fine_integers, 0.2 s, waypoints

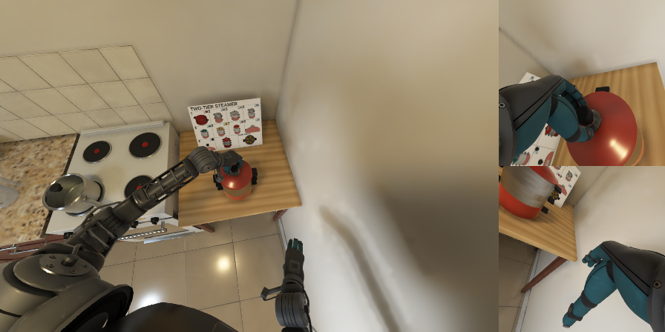R 267 -132 988, 16 -15 -98, 97 20 13, 96, tips 15 -12 123, 21 106 124, 4 106 125, -13 107 122. L 492 238 1055, 0 0 -100, -94 35 0, 43, tips 15 -18 124, 24 -75 125, 7 -76 125, -10 -40 66. Base. Head 25 63. Camera 217 27 1750, 41 19 -89, 43 -90 0
26687,-13156,98789,18539,22570,-185,9600,1496,-1205,12306,2112,10567,12423,395,10635,12531,-1254,10672,12162,49170,23829,105474,17857,-25780,-11,4278,1499,-1783,12436,2375,-7516,12517,674,-7606,12548,-992,-3995,6568,0,0,0,4415,11005

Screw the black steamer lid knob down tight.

26696,-13179,98788,18535,22566,-173,9600,1492,-1200,12307,2113,10562,12425,393,10631,12533,-1256,10666,12164,49139,23633,105443,23721,-20614,-136,4319,1516,-1768,12440,2374,-7541,12516,673,-7632,12553,-992,-3995,6578,1,2,-1,4410,11004
